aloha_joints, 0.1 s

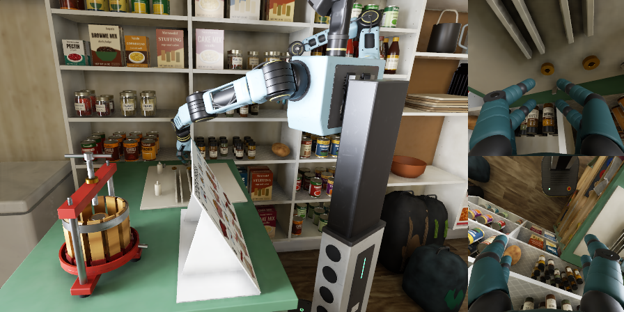R joints -20 146 35 122 -43 67 140, 376 -168 358, 0 0 -100, 0 100 0, 112, tips 19 -66 131, 19 66 131, -19 66 131, -19 -66 131. L joints 67 30 -88 46 -78 47 49, 651 220 59, 31 -35 -89, 74 68 -1, 31, tips 19 23 131, 19 -24 131, -19 -23 131, -19 23 131. Torso joints 877. Base. Camera -519 825 507, 76 -57 -31, -59 -81 3
[1.167, 0.532, -1.533, 0.801, -1.366, 0.821, 0.849, 0.28, 0.019, 0.023, 0.131, 0.019, -0.024, 0.131, -0.019, -0.023, 0.131, -0.019, 0.023, 0.131, -0.342, 2.554, 0.614, 2.133, -0.742, 1.163, 2.440, 1.00, 0.019, -0.066, 0.131, 0.019, 0.066, 0.131, -0.019, 0.066, 0.131, -0.019, -0.066, 0.131, 0.877, 0.000, 0.000, 0.000]

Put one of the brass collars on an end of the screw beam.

[1.160, 0.507, -1.527, 0.768, -1.364, 0.804, 0.834, 0.28, 0.019, 0.023, 0.131, 0.019, -0.024, 0.131, -0.019, -0.024, 0.131, -0.019, 0.023, 0.131, -0.342, 2.554, 0.615, 2.133, -0.741, 1.164, 2.440, 1.00, 0.019, -0.066, 0.131, 0.019, 0.066, 0.131, -0.019, 0.066, 0.131, -0.019, -0.066, 0.131, 0.877, 0.000, 0.000, 0.000]
